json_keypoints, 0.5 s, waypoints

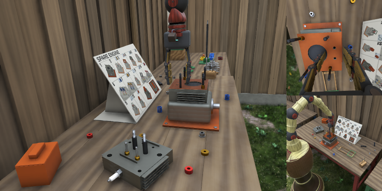R 588 -62 155, -1 1 -100, 100 0 -1, 57. Base. Camera 446 755 381, 32 -89 -33, -95 -31 -7
{"arm": {"points": [588.8, -62.9, 275.5, 548.9, -62.1, 155.9, 626.4, -62.3, 155.1]}, "base": [0.0, 0.0, 0.000]}

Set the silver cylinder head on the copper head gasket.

{"arm": {"points": [593.2, -35.9, 348.8, 549.9, -33.7, 229.2, 634.2, -37.1, 228.3]}, "base": [0.1, 0.0, 0.000]}
